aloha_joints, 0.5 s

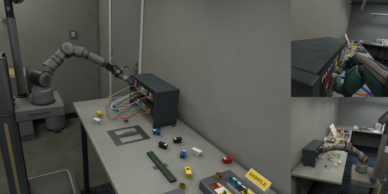R joints 146 -49 133 83 144 -37 -40, 644 -119 187, 62 -21 -76, -12 -98 17, 2, tips 12 28 91, 15 47 93, 5 37 53. Torso joints 588. Base. Camera -10 -1533 706, 44 82 -36, 89 -46 5
[2.543, -0.856, 2.324, 1.449, 2.519, -0.644, -0.691, 0.02, 0.012, 0.028, 0.091, 0.015, 0.047, 0.093, 0.005, 0.037, 0.053, 0.588, 0.000, 0.000, 0.000]

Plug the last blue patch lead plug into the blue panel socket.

[2.577, -0.886, 2.345, 1.392, 2.536, -0.662, -0.706, 0.00, 0.018, 0.046, 0.081, 0.019, 0.031, 0.082, 0.005, 0.037, 0.053, 0.588, 0.000, 0.000, 0.000]
